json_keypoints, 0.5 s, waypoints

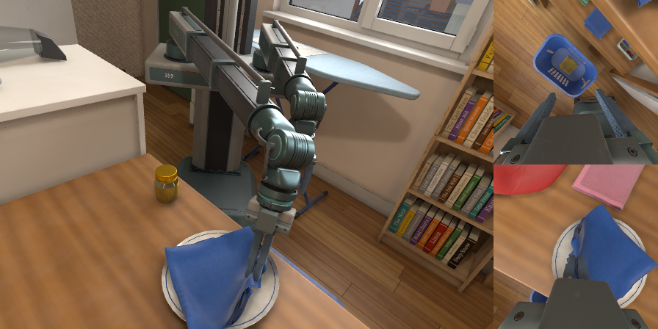R 955 84 59, 36 -14 -92, -38 -93 0, 4. L 669 189 41, 0 0 -100, 3 -100 0, 80. Camera 1319 -5 545, -82 10 -56, 3 99 13
{"right": {"points": [912.3, 101.0, 169.6, 959.6, 95.1, 58.9, 950.7, 73.1, 58.8]}, "left": {"points": [668.8, 188.8, 160.9, 670.2, 138.8, 40.9, 667.1, 238.7, 40.9]}}

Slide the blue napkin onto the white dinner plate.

{"right": {"points": [912.6, 101.7, 169.4, 970.0, 121.4, 58.5, 940.3, 48.0, 58.4]}, "left": {"points": [668.8, 188.3, 161.3, 670.2, 138.4, 41.3, 667.1, 238.3, 41.3]}}
